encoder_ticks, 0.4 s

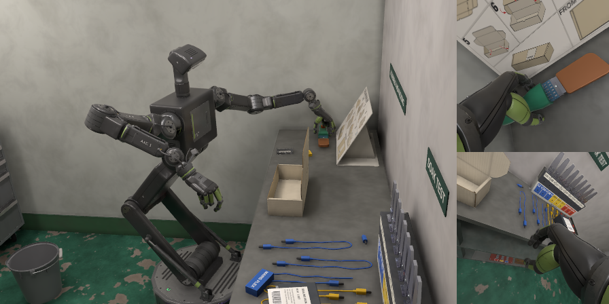R joints 23 121 -44 129 74 -23 42, 363 -419 144, 7 2 -100, 100 -2 7, 30, tips 15 24 124, 24 69 126, 7 69 125, -10 40 66, -22 39 60. L joints 31 63 -7 56 60 -70 -9, 459 656 29, -15 -5 -99, -94 -31 16, 64, tips 15 -7 124, 23 -86 126, 6 -86 125, -10 -40 67, -22 -39 59. Torso joints 370. Base. Camera 1132 -1673 992, -44 81 -40, 89 45 -7
2314,3421,1552,3516,2894,1783,2530,30,15,24,124,24,69,126,7,69,125,-10,40,66,-22,39,60,2402,2762,1969,2686,2728,1252,1945,64,15,-7,124,23,-86,126,6,-86,125,-10,-40,67,-22,-39,59,370,0,0,2048

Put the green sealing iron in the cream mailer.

2314,3421,1552,3516,2894,1783,2530,30,15,24,124,24,69,126,7,69,125,-10,40,66,-21,39,59,2400,2763,1970,2687,2729,1252,1945,51,15,-16,124,23,-84,126,6,-77,125,-10,-40,67,-22,-39,59,370,0,0,2048
